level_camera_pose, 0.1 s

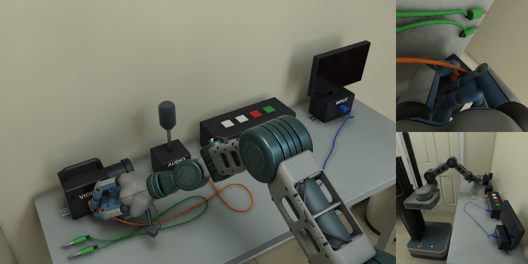R -261 726 667, -91 42 3, -41 -90 13, 4, tips 0 -18 160, -15 0 129, 0 4 151, 22 0 96. Base. Camera 785, -1 60 80, 100 2 0
R435681417409542503459410513004t500500500i500500500m500500500r500500500 B500500500

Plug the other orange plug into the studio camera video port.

R434681419409542504459410513000t500524487i497500498m500481486r501500502
